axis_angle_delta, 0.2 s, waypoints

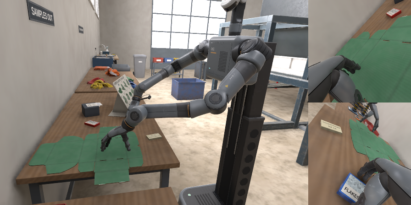R 546 -314 22, 0 0 -100, 56 83 0, 72, tips 17 2 124, 28 91 125, 6 91 124, -16 90 121. L 697 110 55, 1 -1 -100, -93 37 -1, 96, tips 17 13 122, 29 -105 124, 6 -108 124, -18 -107 121. Base. Camera 739 980 563, -24 -92 -30, -97 24 4

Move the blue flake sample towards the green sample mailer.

right position: 0.0 0.0 -0.6; rotation: -0.59 -0.75 -0.29 0.1; gripper: 6.4; thumb: 0.0 0.9 0.0; index: 0.0 -0.4 0.0; middle: 0.0 -0.2 0.0; ring: 0.0 -0.2 0.0
left position: 0.0 0.0 0.0; thumb: 0.0 -0.1 0.0; index: 0.0 -0.1 -0.1; middle: 0.0 0.0 0.0; ring: 0.0 0.0 0.0
